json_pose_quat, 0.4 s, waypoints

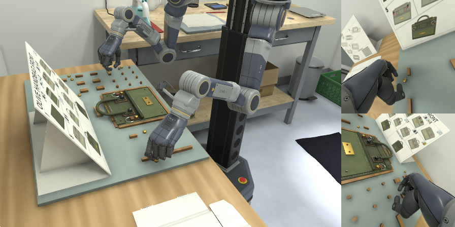R 403 -278 68, -1 0 -100, 97 26 -1, 6, tips 18 32 107, 18 62 108, 7 43 74, -10 40 66, -22 40 60. L 603 238 35, 4 0 -100, -100 -9 -4, 12, tips 18 -28 106, 17 -66 108, 6 -44 74, -9 -40 66, -21 -39 59. Base. Camera 1077 736 640, -60 -58 -55, -72 70 4
{"right": {"position": [0.403, -0.278, 0.068], "rotation": [0.003, -0.610, -0.792, 0.002], "gripper": 0.006, "thumb": [0.018, 0.032, 0.107], "index": [0.018, 0.062, 0.108], "middle": [0.007, 0.043, 0.074], "ring": [-0.010, 0.040, 0.066], "little": [-0.022, 0.040, 0.060]}, "left": {"position": [0.603, 0.238, 0.035], "rotation": [0.013, -0.737, 0.675, -0.015], "gripper": 0.012, "thumb": [0.018, -0.028, 0.106], "index": [0.017, -0.066, 0.108], "middle": [0.006, -0.044, 0.074], "ring": [-0.009, -0.040, 0.066], "little": [-0.021, -0.039, 0.059]}, "base": [0.000, 0.000, 0.000]}

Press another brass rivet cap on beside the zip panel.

{"right": {"thumb": [0.018, 0.031, 0.106], "index": [0.017, 0.063, 0.108], "ring": [-0.010, 0.040, 0.065], "little": [-0.021, 0.040, 0.059]}, "left": {"position": [0.602, 0.238, 0.035], "rotation": [0.014, -0.762, 0.648, -0.012]}}
